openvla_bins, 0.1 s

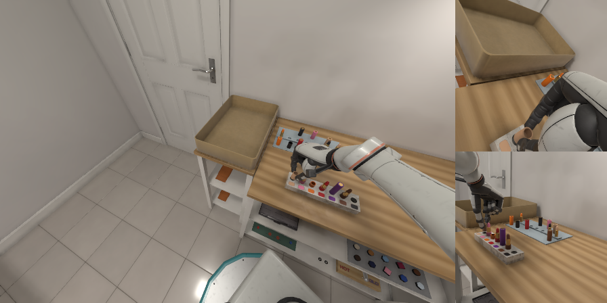R 283 87 636, 0 65 76, -16 -75 64, 6, tips 22 47 177, 22 84 178, 10 64 89, -14 60 79, -31 60 72. Base. Camera 611, 0 -66 -75

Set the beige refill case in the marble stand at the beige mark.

128 128 128 128 128 128 0 128 128 128 128 128 128 128 128 128 128 128 128 128 128 128 128 128 128
